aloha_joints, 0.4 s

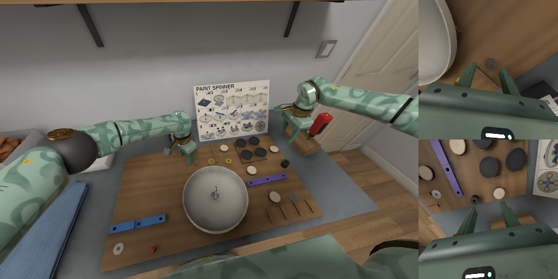R joints 89 66 -95 88 -121 95 -96, 479 -433 168, 0 0 -100, 100 0 0, 52. L joints 84 3 -105 60 113 -85 28, 518 9 77, -1 0 -100, 83 56 -1, 52. Torso joints 387. Base. Head -12 47. Camera 128 -16 603, 67 -14 -73, -20 -98 0
[1.458, 0.044, -1.828, 1.043, 1.972, -1.485, 0.481, 0.47, 1.550, 1.144, -1.652, 1.533, -2.114, 1.667, -1.684, 0.47, 0.387, 0.000, 0.000, 0.000, -0.204, 0.822]

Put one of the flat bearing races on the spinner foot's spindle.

[1.394, -0.032, -1.797, 0.844, 1.943, -1.471, 0.280, 0.47, 1.550, 1.144, -1.651, 1.533, -2.113, 1.667, -1.684, 0.47, 0.387, 0.000, 0.000, 0.000, -0.203, 0.822]
